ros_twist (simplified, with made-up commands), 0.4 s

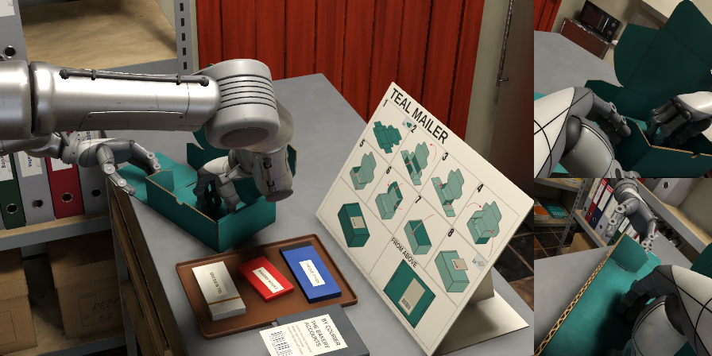R 621 -85 878, 0 1 -100, 0 100 1, 47, tips 14 20 134, 25 83 136, 7 83 135, -11 83 132. L 555 69 905, 4 -91 -40, -100 -4 0, 45, tips 14 -20 134, 25 -82 136, 6 -81 136, -11 -82 132. Base. Camera -217 -1164 1864, 56 62 -55, 74 -67 0

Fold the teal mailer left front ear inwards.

right_twist: {linear: {x: 0.000, y: 0.001, z: 0.000}, angular: {x: 0.00, y: 0.00, z: 0.00}}
right_gripper: {position: 0.046}
right_thumb: {thumb_x: -0.001, thumb_y: -0.003, thumb_z: 0.002}
right_index: {index_x: 0.000, index_y: 0.000, index_z: 0.000}
right_middle: {middle_x: 0.000, middle_y: 0.000, middle_z: 0.000}
right_ring: {ring_x: 0.000, ring_y: 0.000, ring_z: 0.000}
left_twist: {linear: {x: 0.014, y: -0.053, z: -0.004}, angular: {x: 0.00, y: 0.00, z: 0.00}}
left_gripper: {position: 0.030}
left_thumb: {thumb_x: 0.003, thumb_y: -0.022, thumb_z: 0.002}
left_index: {index_x: -0.001, index_y: 0.027, index_z: 0.002}
left_middle: {middle_x: 0.001, middle_y: 0.022, middle_z: -0.001}
left_ring: {ring_x: 0.000, ring_y: 0.022, ring_z: 0.000}
cmd_vel: {linear: {x: 0.000, y: 0.000}, angular: {z: 0.000}}
